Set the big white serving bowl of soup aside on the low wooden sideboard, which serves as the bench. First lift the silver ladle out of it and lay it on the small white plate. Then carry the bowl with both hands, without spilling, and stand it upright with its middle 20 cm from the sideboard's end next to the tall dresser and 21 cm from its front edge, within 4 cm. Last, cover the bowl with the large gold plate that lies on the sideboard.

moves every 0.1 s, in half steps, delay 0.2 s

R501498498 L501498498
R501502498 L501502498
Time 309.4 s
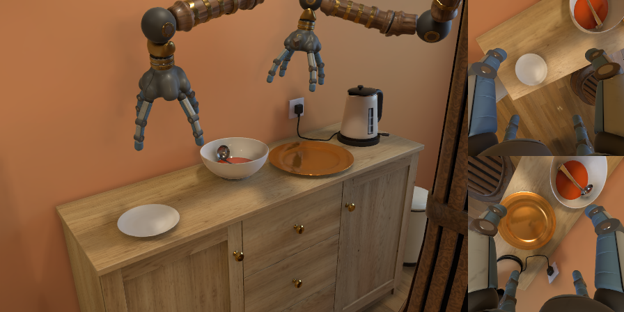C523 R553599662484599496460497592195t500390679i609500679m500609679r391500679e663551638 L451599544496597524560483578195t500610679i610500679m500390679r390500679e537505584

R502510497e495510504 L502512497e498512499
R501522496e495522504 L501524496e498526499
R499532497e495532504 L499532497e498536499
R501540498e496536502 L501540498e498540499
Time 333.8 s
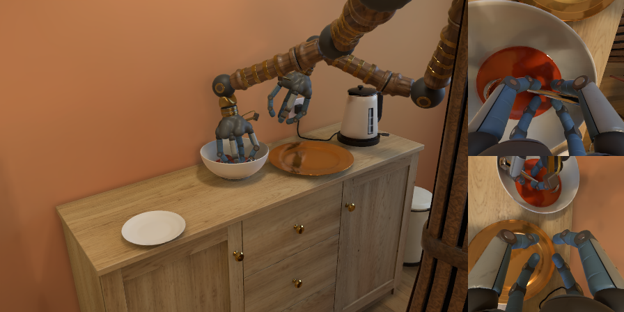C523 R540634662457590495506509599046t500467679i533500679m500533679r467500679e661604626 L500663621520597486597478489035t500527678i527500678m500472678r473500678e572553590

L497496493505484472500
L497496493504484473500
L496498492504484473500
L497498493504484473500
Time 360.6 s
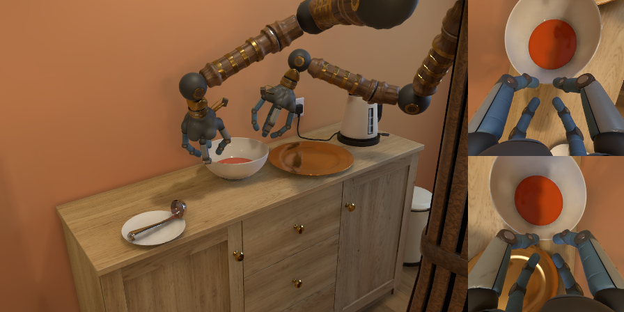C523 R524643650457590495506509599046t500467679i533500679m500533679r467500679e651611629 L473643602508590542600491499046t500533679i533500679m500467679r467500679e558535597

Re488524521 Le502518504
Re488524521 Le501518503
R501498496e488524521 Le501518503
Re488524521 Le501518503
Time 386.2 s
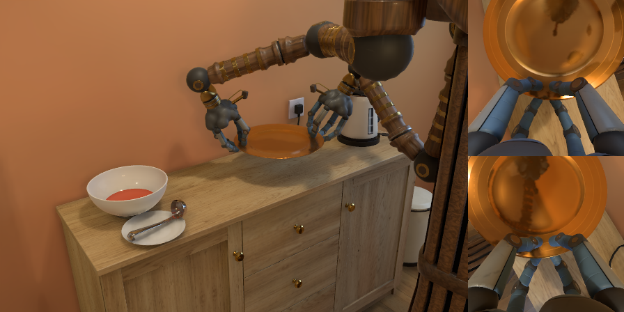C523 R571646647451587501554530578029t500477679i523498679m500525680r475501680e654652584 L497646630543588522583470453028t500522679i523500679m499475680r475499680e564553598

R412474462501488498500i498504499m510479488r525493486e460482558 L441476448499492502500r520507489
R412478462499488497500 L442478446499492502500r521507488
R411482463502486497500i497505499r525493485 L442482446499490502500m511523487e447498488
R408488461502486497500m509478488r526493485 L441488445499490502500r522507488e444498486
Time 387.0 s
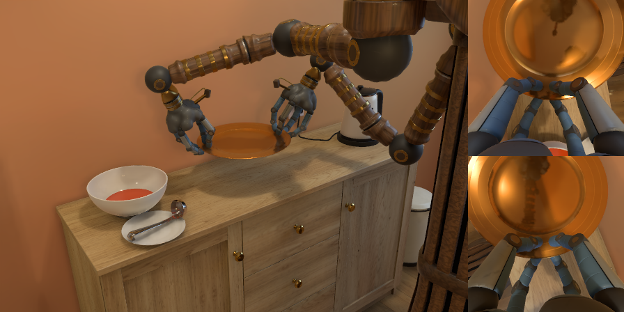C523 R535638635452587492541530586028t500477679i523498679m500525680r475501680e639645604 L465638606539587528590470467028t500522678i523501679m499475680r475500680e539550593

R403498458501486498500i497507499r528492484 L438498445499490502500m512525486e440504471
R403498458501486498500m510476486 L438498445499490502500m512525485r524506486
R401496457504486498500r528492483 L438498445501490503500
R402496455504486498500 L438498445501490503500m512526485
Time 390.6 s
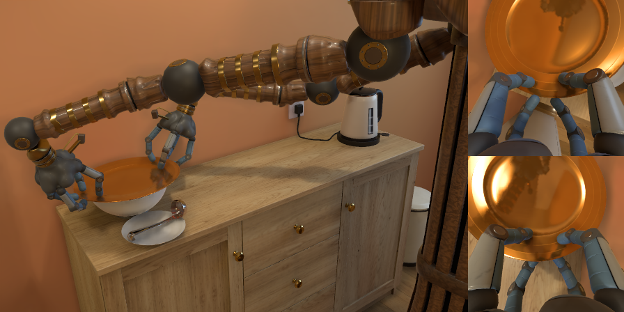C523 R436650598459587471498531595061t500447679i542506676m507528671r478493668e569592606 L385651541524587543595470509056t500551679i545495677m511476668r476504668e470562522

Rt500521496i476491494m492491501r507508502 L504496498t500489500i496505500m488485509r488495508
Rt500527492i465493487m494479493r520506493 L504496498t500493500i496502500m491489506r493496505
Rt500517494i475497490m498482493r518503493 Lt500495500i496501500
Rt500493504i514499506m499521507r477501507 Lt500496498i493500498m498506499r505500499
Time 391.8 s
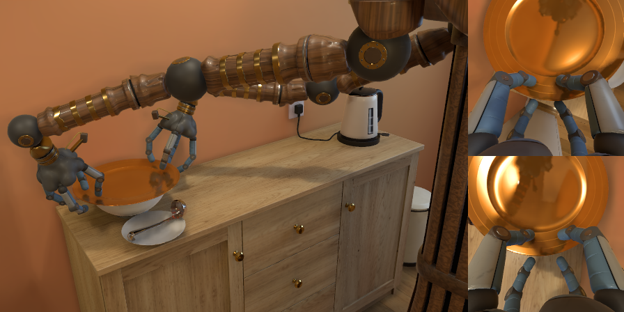C523 R437651599461588473499529596071t500455679i545500679m500546679r452500679e569592606 L385650541523588542595471509064t500542679i542500678m500459678r459500678e471562525

R506496502 L504494498
R508494506 L502492494
R513492509 L496488488
R517488511 L491482484
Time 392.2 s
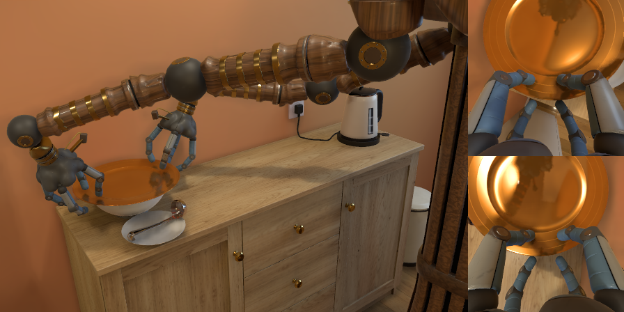C523 R437650599461588473499529596069t500456679i544500679m500544679r455500679e569592606 L385650541523588542595471509067t500543679i544500679m500457679r457500679e471562525

R517480514 L491468482
R519470515 L494456481
R520458514 L499440480
R523448513 L507430478e491464496
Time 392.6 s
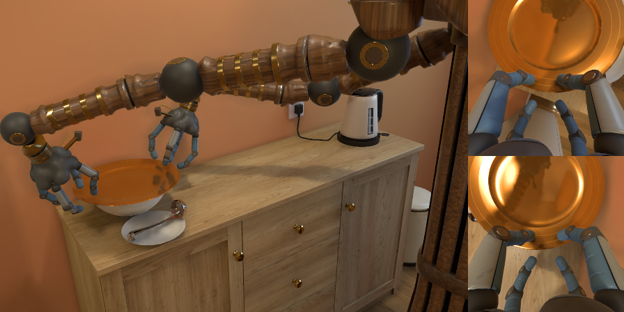C523 R439648601461588473499529596069t500456679i544500679m500544679r455500679e571594609 L382647538523588542595471509067t500543679i544500679m500457679r457500679e469561520

R526442511 L516426480
R532438510 L521430480
R537440506e509500523 L521444483
R537446506 L518460488
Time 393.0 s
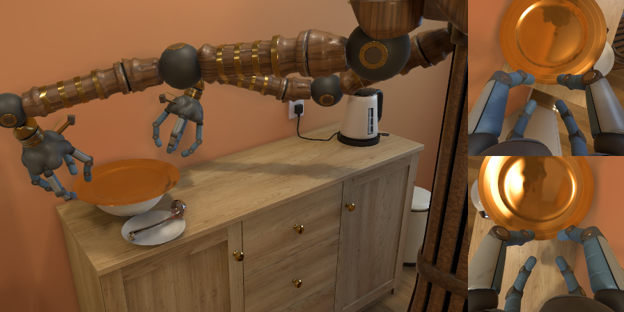C523 R443637604461588473499529596069t500456679i544500679m500544679r455500679e574595613 L382633533522588543595471509067t500543679i544500679m500457679r457500679e469552524

R531458504 L512482493
R521470502
R510486500 L503498499
R506494499
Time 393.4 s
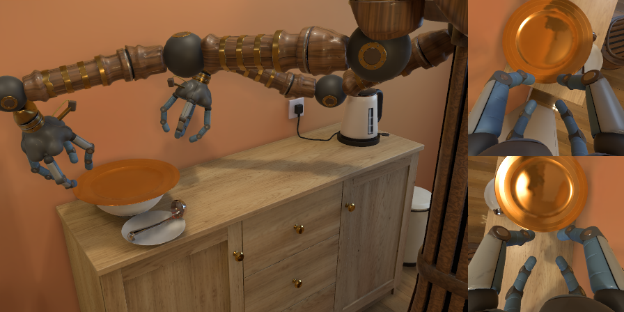C523 R451626606460588473499529596069t500456679i544500679m500544679r455500679e578598617 L385624531522588542595472509067t500543679i544500679m500457679r457500679e470548529

hold
hold
hold
hold
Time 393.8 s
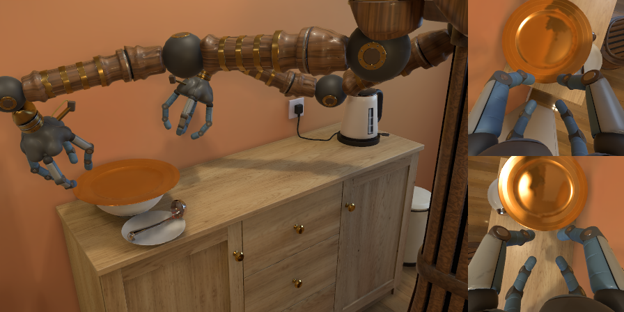C523 R452624606461588473499529596069t500456679i544500679m500544679r455500679e578598618 L385624531523588542595471509067t500543679i544500679m500457679r457500679e470548528

R501498498
L503498499
R503498499
hold
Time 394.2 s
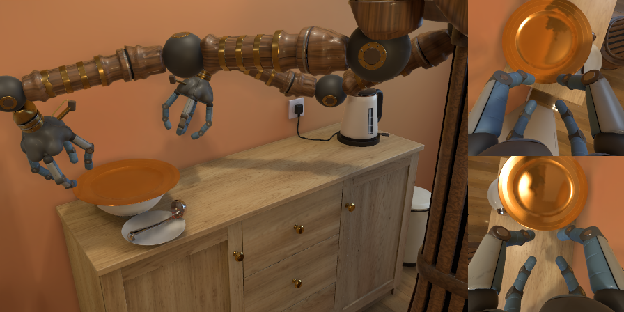C523 R452624606461588473499529596069t500456679i544500679m500544679r455500679e578597618 L385624531523588542595471509067t500543679i544500679m500457679r457500679e470548528

hold
hold
hold
hold
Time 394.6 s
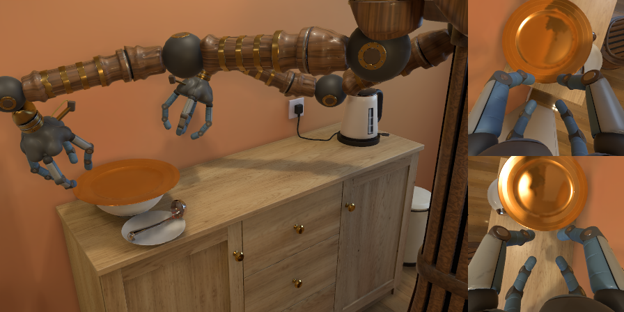C523 R451624606461588473499529596069t500456679i544500679m500544679r455500679e578597618 L385624531523588542595471509067t500543679i544500679m500457679r457500679e470548528

hold
hold
hold
hold
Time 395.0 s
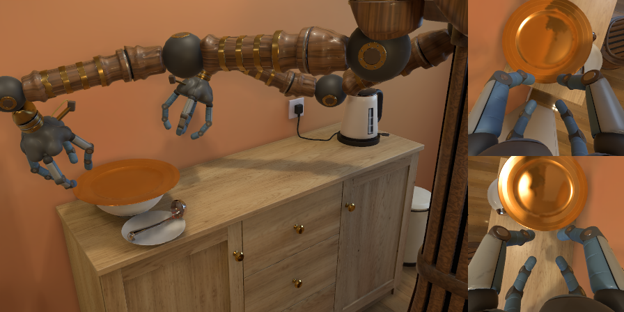C523 R451624606461588473499529596069t500456679i544500679m500544679r455500679e578597618 L385624531523588542595471509067t500543679i544500679m500457679r457500679e470548528

hold
hold
hold
hold
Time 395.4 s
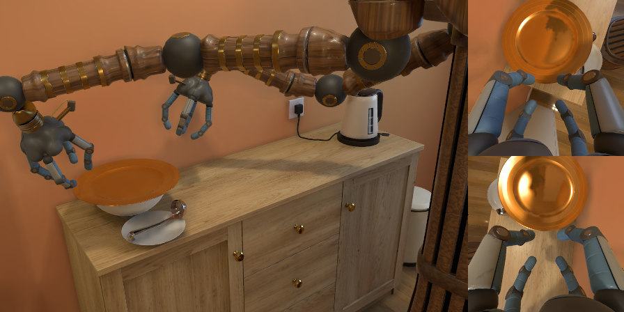C523 R451624606461588473499529596069t500456679i544500679m500544679r455500679e578597618 L385624531523588542595471509067t500543679i544500679m500457679r457500679e470548528

hold
hold
hold
hold
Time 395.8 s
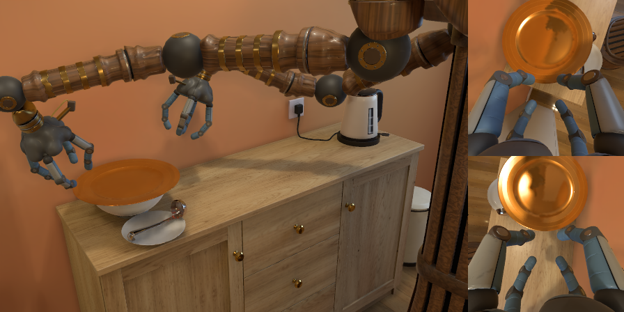C523 R451624606461588473499529596069t500456679i544500679m500544679r455500679e578597618 L385624531523588542595471509067t500543679i544500679m500457679r457500679e470548528

done
